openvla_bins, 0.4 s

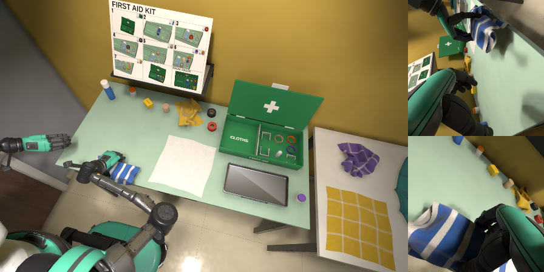R -436 138 973, -5 48 87, 22 -85 48, 59, tips 17 -2 124, 21 71 126, 4 72 126, -13 71 122, -28 89 109. L -685 24 959, 13 -27 96, -98 -16 9, 83, tips 15 3 125, 21 -96 126, 4 -96 125, -13 -96 122, -28 -96 107. Base. Camera 1019, 5 -48 -87

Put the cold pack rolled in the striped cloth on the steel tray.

144 114 127 128 128 128 116 128 128 128 128 128 128 128 128 128 128 128 128 128 128 128 132 129 130 131 122 148 222 128 128 128 128 128 128 128 128 128 128 128 128 128 128 128 128 128 128
